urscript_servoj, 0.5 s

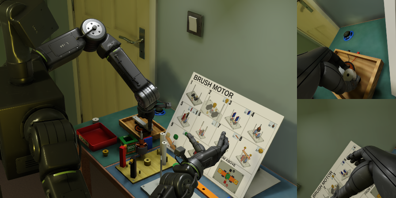R joints -6 53 -3 125 30 -6 118, 506 -221 249, 42 89 16, 90 -43 1, 81, tips 13 -10 103, 18 89 104, 3 90 105, -11 90 102, -24 88 86. L joints 107 23 -137 98 75 -76 142, 538 206 54, 0 0 -100, -42 -91 0, 14, tips 13 -21 104, 12 -58 105, 6 -38 52, -9 -35 47, -18 -35 43. Torso joints 671. Base. Camera -99 -1059 884, 40 80 -45, 90 -45 0
servoj([-0.1013, 0.9203, -0.0488, 2.1773, 0.5320, -0.1005, 2.0621]) # right
rq_move(0) # right
set_thumb([0.013, -0.010, 0.103]) # right
set_index([0.018, 0.089, 0.104]) # right
set_middle([0.003, 0.090, 0.105]) # right
set_ring([-0.011, 0.090, 0.102]) # right
set_little([-0.024, 0.088, 0.086]) # right
servoj([1.8717, 0.4041, -2.3857, 1.7024, 1.3092, -1.3334, 2.4723]) # left
rq_move(210) # left
set_thumb([0.013, -0.021, 0.104]) # left
set_index([0.012, -0.058, 0.105]) # left
set_middle([0.006, -0.038, 0.052]) # left
set_ring([-0.009, -0.035, 0.047]) # left
set_little([-0.018, -0.035, 0.043]) # left
set_torso([0.671])
set_base([0.000, 0.000, 0.0000])

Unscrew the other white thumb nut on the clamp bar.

servoj([1.8299, 0.7979, -2.3001, 1.9403, 0.7588, -0.8824, 1.6323]) # left
rq_move(186) # left
set_thumb([0.013, -0.015, 0.104]) # left
set_index([0.012, -0.063, 0.105]) # left
set_middle([0.005, -0.037, 0.060]) # left
set_ring([-0.009, -0.034, 0.053]) # left
set_little([-0.018, -0.033, 0.048]) # left
set_base([0.000, 0.000, 0.0004])
